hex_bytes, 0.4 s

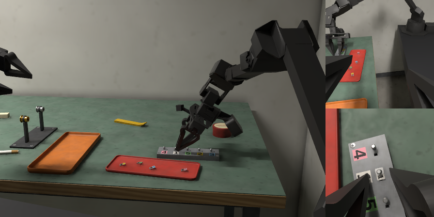R 47 359 902, -49 87 6, 11 -1 99, 26. L -304 159 750, 92 32 -21, -30 27 -92, 66. Camera 384, 0 27 96, 100 0 0

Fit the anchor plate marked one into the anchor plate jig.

8BD80A5A27F57FA7F8652800800800800800800000
